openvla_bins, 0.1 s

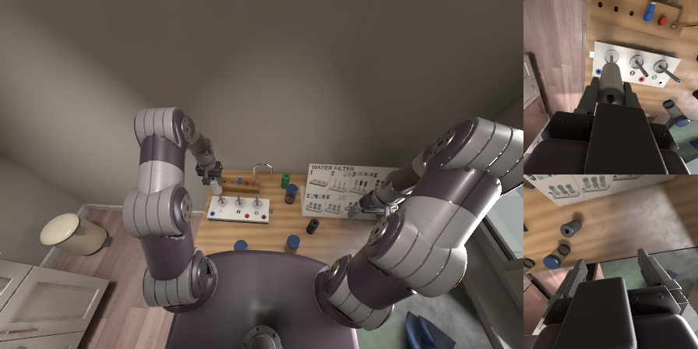R 390 157 694, 0 59 81, 100 5 -4, 94. L -216 34 835, 0 59 81, 100 5 -4, 43. Base. Camera 939, 0 -59 -81

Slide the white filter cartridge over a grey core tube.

128 128 128 128 128 128 255 128 132 133 128 128 128 89 128 128 128
